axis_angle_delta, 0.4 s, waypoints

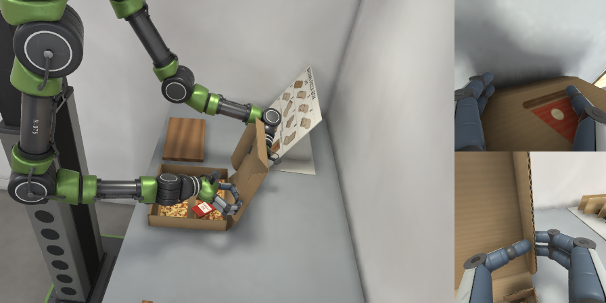R 513 -109 962, 95 -13 -28, -12 -99 6, 0, tips 0 -7 127, 12 10 130, -12 10 131. L 531 60 887, -29 -43 -85, 11 -90 42, 118, tips 0 68 145, 12 -67 147, -12 -67 147. Base. Camera 442 -905 1828, 1 77 -64, 99 7 9

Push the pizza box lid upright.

right position: -0.1 0.0 0.0; rotation: -0.56 0.22 -0.80 0.2; gripper: 2.3; thumb: 0.0 -1.3 0.1; index: 0.0 1.3 -0.1; middle: 0.0 1.3 -0.1
left position: -0.2 0.0 0.0; rotation: -0.60 0.71 -0.36 0.5; gripper: 11.8; thumb: 0.0 0.0 0.0; index: 0.0 0.0 0.0; middle: 0.0 0.0 0.0
base: 0.0 0.0 0.0
